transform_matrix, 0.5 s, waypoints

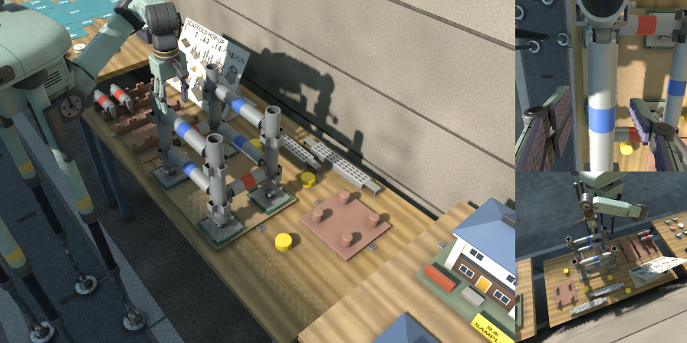R 365 -332 1063, 1 2 -100, 95 -31 0, 60. Base. Camera -365 -1079 1770, 61 39 -69, 54 -84 0
matrix: 0.313 0.950 0.011 0.365 0.949 -0.313 0.024 -0.332 0.026 0.003 -1.000 1.063; gripper: 0.060
base: 0.000 0.000 0.000

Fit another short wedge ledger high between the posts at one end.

matrix: 0.313 0.950 0.010 0.402 0.949 -0.313 0.021 -0.216 0.023 0.003 -1.000 1.096
